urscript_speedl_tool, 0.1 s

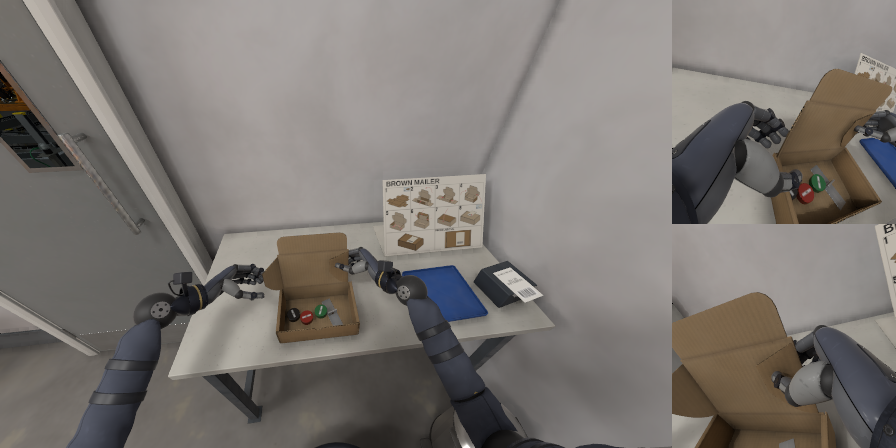R 9 522 441, -87 47 15, 8 -17 98, 0, tips 20 44 121, 20 61 126, 4 58 126, -13 56 122, -27 58 109. L -204 513 365, 86 50 10, 12 0 -99, 47, tips 15 -16 124, 21 -79 125, 4 -77 125, -13 -77 122, -28 -79 109. Base. Camera 1456, 0 64 77, 100 0 0

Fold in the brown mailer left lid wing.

speedl(in_tool([0.000, 0.000, 0.000, 0.00, 0.00, 0.00]), a=5) # right
rq_move(254) # right
set_thumb([0.000, 0.000, 0.000]) # right
set_index([0.000, 0.000, 0.000]) # right
set_middle([0.000, 0.000, 0.000]) # right
set_ring([0.000, 0.000, 0.000]) # right
set_little([0.000, 0.000, 0.000]) # right
speedl(in_tool([0.004, 0.012, 0.008, 0.00, 0.00, 0.00]), a=5) # left
rq_move(138) # left
set_thumb([0.000, 0.000, 0.000]) # left
set_index([0.001, 0.011, 0.001]) # left
set_middle([0.000, 0.000, 0.000]) # left
set_ring([0.000, 0.000, 0.000]) # left
set_little([0.000, 0.000, 0.000]) # left
set_base([0.000, 0.000, 0.00])
